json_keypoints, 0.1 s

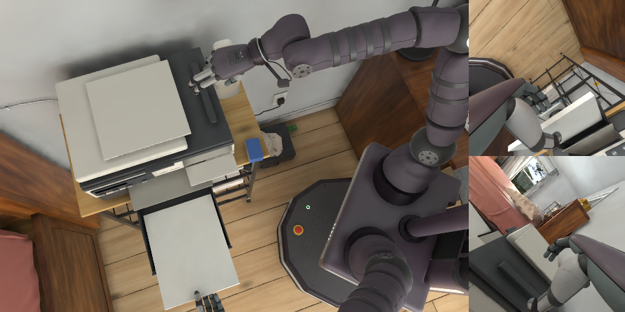R 675 -41 1127, 45 15 -88, 57 71 41, 84, tips 15 -7 140, 23 92 141, 6 92 140, -9 32 70, -22 32 63. L 473 460 906, 69 -72 -7, 6 -4 100, 50, tips 15 -9 140, 21 -74 141, 4 -74 140, -13 -75 136, -28 -78 121. Camera 424 349 1977, 13 -27 -95, -90 -44 1
{"right": {"points": [620.9, -59.1, 1233.0, 645.1, -77.8, 1105.8, 704.2, -3.7, 1148.7], "thumb": [15.2, -7.5, 139.9], "index": [23.5, 91.6, 141.0], "middle": [6.2, 91.6, 140.4], "ring": [-8.8, 32.2, 69.8], "little": [-22.1, 31.5, 62.9]}, "left": {"points": [390.0, 546.2, 914.2, 474.9, 458.4, 940.7, 470.7, 461.1, 871.2], "thumb": [14.8, -9.3, 139.5], "index": [20.5, -74.1, 140.7], "middle": [4.1, -74.0, 140.3], "ring": [-12.7, -75.3, 136.0], "little": [-27.6, -77.7, 120.7]}}

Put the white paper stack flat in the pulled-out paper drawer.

{"right": {"points": [595.6, -64.6, 1216.2, 631.0, -83.9, 1091.7, 672.3, 2.3, 1133.9], "thumb": [15.3, -7.9, 139.9], "index": [23.5, 91.8, 141.0], "middle": [6.2, 91.8, 140.4], "ring": [-8.8, 32.2, 69.9], "little": [-22.1, 31.5, 63.0]}, "left": {"points": [376.5, 552.5, 928.3, 463.6, 463.8, 940.6, 454.2, 472.6, 871.9], "thumb": [14.6, -9.3, 139.5], "index": [20.5, -74.2, 140.7], "middle": [4.1, -74.0, 139.9], "ring": [-12.9, -75.2, 135.7], "little": [-27.5, -77.9, 120.8]}}
